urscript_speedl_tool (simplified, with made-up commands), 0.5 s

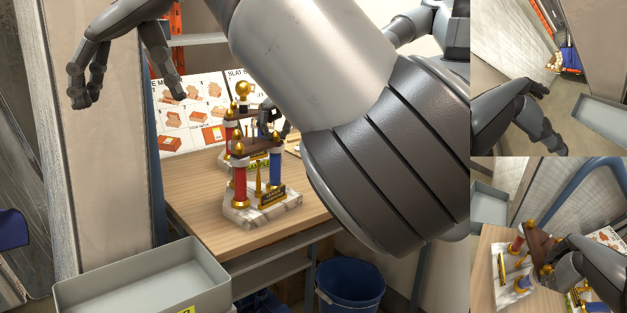R 100 315 916, 0 100 0, -99 0 13, 17, tips 15 30 123, 25 63 125, 6 64 124, -14 42 56. L -138 101 478, 1 100 1, 100 -1 1, 96, tips 17 13 122, 29 -106 123, 6 -107 125, -18 -107 121. Base. Camera 509, -1 38 93, 100 3 0

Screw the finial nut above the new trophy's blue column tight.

right: speedl(in_tool([-0.001, 0.001, -0.001, -0.01, -0.02, 0.87]), a=5)
right: rq_move(249)
right: set_thumb([0.000, 0.000, 0.000])
right: set_index([0.000, 0.000, 0.000])
right: set_middle([0.000, 0.000, 0.000])
right: set_ring([0.000, 0.000, 0.000])
left: speedl(in_tool([0.000, 0.000, 0.000, 0.00, 0.00, 0.00]), a=5)
left: rq_move(0)
left: set_thumb([0.000, 0.000, 0.000])
left: set_index([0.000, 0.000, 0.000])
left: set_middle([0.000, 0.000, 0.000])
left: set_ring([0.000, 0.000, 0.000])
set_base([0.000, 0.000, 0.000])
